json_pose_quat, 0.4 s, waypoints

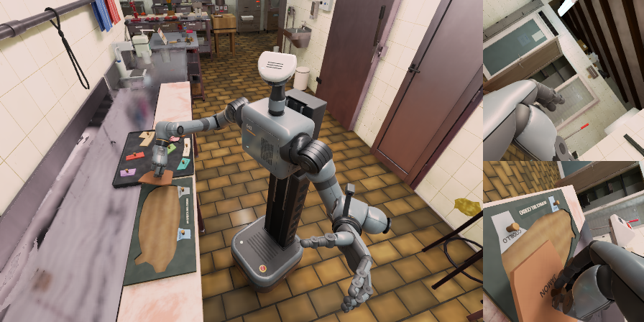R 498 -322 106, 45 -13 -88, 37 93 5, 7, tips 16 35 124, 24 58 125, 6 57 124, -14 42 56. L 396 504 437, 97 -18 17, -16 -98 -12, 96, tips 17 13 122, 29 -106 123, 6 -107 125, -18 -107 121. Base. Camera 638 558 874, -45 -60 -66, -80 60 -1
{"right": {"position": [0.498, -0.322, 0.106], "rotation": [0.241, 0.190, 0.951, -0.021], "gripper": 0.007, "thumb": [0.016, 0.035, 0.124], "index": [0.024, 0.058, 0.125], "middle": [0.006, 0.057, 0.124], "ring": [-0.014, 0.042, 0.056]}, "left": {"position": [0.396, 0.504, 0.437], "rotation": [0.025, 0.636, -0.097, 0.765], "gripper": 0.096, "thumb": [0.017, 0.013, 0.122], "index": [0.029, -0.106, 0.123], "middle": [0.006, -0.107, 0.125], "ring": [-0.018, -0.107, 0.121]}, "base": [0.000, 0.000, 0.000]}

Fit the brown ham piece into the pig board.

{"right": {"position": [0.518, -0.258, 0.079], "rotation": [0.245, 0.119, 0.962, 0.000], "gripper": 0.000, "thumb": [0.018, 0.045, 0.120], "index": [0.025, 0.053, 0.123], "middle": [0.006, 0.053, 0.122], "ring": [-0.013, 0.042, 0.056]}, "left": {"position": [0.397, 0.503, 0.437], "rotation": [0.025, 0.635, -0.097, 0.766]}, "base": [0.000, 0.000, -0.001]}
